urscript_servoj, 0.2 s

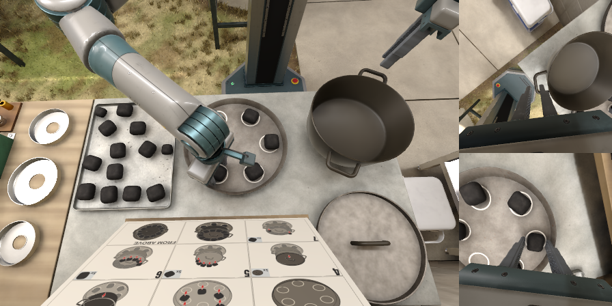R joints 86 40 -97 90 87 -80 -10, 659 -256 828, 0 0 -100, 87 -50 0, 55. L joints 100 56 -93 140 -81 81 -34, 407 207 966, 0 -14 -99, 88 -47 7, 22. Torso joints 663. Camera 824 -205 1426, -34 -2 -94, 2 100 -3
servoj([1.4994, 0.6987, -1.6970, 1.5660, 1.5161, -1.3946, -0.1706]) # right
rq_move(146) # right
servoj([1.7529, 0.9698, -1.6237, 2.4407, -1.4209, 1.4140, -0.5973]) # left
rq_move(211) # left
set_torso([0.663])

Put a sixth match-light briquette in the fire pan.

servoj([1.5187, 0.7000, -1.7085, 1.5702, 1.5302, -1.3957, -0.1695]) # right
servoj([1.7570, 0.9699, -1.6212, 2.4399, -1.4150, 1.4160, -0.5980]) # left
set_torso([0.660])
